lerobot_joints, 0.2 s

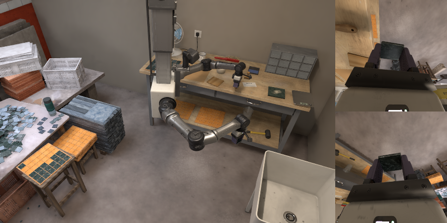R joints 102 60 -92 92 -84 98 -98, 536 -398 1017, 0 -1 -100, -77 -64 0, 47. L joints 90 38 -75 76 86 -105 15, 621 275 1017, 0 0 -100, -38 -92 0, 47. Torso joints 240. Base. Camera 162 -1529 2222, -7 75 -65, 100 8 -1
{"right_j1.pos": 102.3, "right_j2.pos": 60.2, "right_j3.pos": -92.5, "right_j4.pos": 92.3, "right_j5.pos": -83.8, "right_j6.pos": 98.1, "right_j7.pos": -97.7, "right_grip.pos": 50, "left_j1.pos": 90.2, "left_j2.pos": 38.3, "left_j3.pos": -74.6, "left_j4.pos": 76.2, "left_j5.pos": 86.5, "left_j6.pos": -104.9, "left_j7.pos": 15.0, "left_grip.pos": 50, "t1.pos": 240.3, "forward.pos": 0.0, "left.pos": 0.0, "turn_left.pos": 0.0}

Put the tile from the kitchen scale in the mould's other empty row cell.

{"right_j1.pos": 102.4, "right_j2.pos": 59.9, "right_j3.pos": -92.5, "right_j4.pos": 91.8, "right_j5.pos": -83.8, "right_j6.pos": 98.2, "right_j7.pos": -97.9, "right_grip.pos": 44, "left_j1.pos": 90.3, "left_j2.pos": 38.1, "left_j3.pos": -74.5, "left_j4.pos": 75.8, "left_j5.pos": 86.4, "left_j6.pos": -104.8, "left_j7.pos": 14.9, "left_grip.pos": 44, "t1.pos": 240.3, "forward.pos": -10.1, "left.pos": 2.6, "turn_left.pos": -1.6}
